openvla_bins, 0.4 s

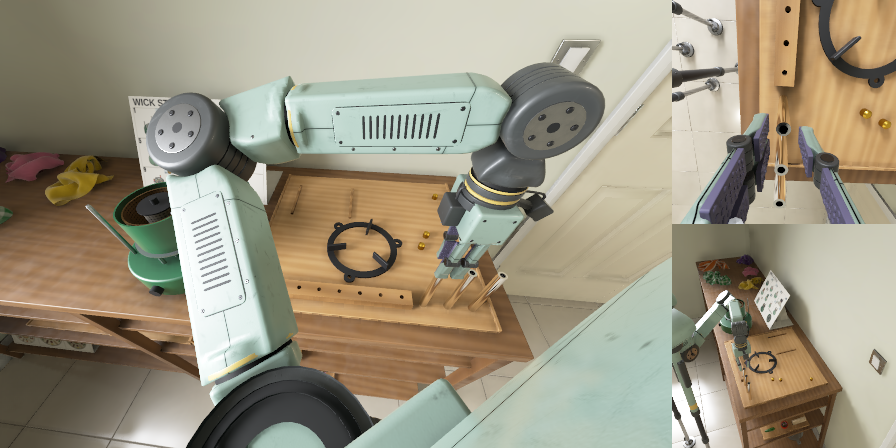R 192 62 402, 0 69 73, 5 -72 69, 28. Base. Head -28 46. Camera 507, 0 -69 -72

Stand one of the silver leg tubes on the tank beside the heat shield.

128 161 162 126 128 128 60 128 128 128 128 128
